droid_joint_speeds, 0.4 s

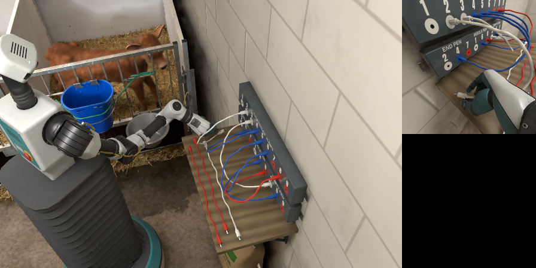R joints 30 -7 56 -59 -69 136, 618 -289 53, 66 -17 -73, -25 -97 0, 10, tips 15 29 124, 15 65 126, 7 44 74, -10 40 66, -21 39 59. Torso joints 427. Base. Camera -338 -1050 1350, 50 45 -74, 62 -79 -5

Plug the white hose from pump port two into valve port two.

[-0.02, 0.00, 0.01, 0.00, 0.01, 0.02, 0.89, 0.000, 0.000, 0.000, 0.000, 0.000, 0.000, 0.000, 0.000, 0.000, 0.000, 0.000, 0.000, 0.000, 0.000, 0.000, 0.000, 0.000, 0.000, 0.000]
